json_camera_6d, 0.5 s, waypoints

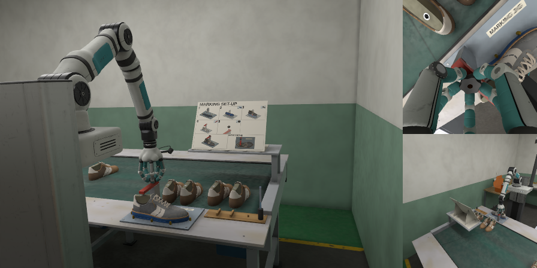R -224 205 1403, 4 98 17, -44 17 -88, 31, tips 0 -23 145, 22 -7 145, 14 20 146, -14 18 146, -21 -8 145. Base. Camera 578, -5 -98 -17
{"arm": {"position": [-0.224, 0.205, 1.403], "rotation": [0.897, 0.037, -0.440, -0.439, 0.172, -0.882], "gripper": 0.031, "thumb": [0.000, -0.023, 0.145], "index": [0.022, -0.007, 0.145], "middle": [0.014, 0.020, 0.146], "ring": [-0.014, 0.018, 0.146], "little": [-0.021, -0.008, 0.145]}, "base": [0.000, 0.000, 0.000]}

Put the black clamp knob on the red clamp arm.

{"arm": {"position": [-0.223, 0.205, 1.403], "rotation": [0.601, 0.109, -0.792, -0.798, 0.138, -0.587], "gripper": 0.016, "thumb": [0.000, -0.015, 0.142], "index": [0.009, -0.003, 0.139], "middle": [0.006, 0.007, 0.138], "ring": [-0.005, 0.007, 0.139], "little": [-0.008, -0.003, 0.139]}, "base": [0.000, 0.000, 0.000]}
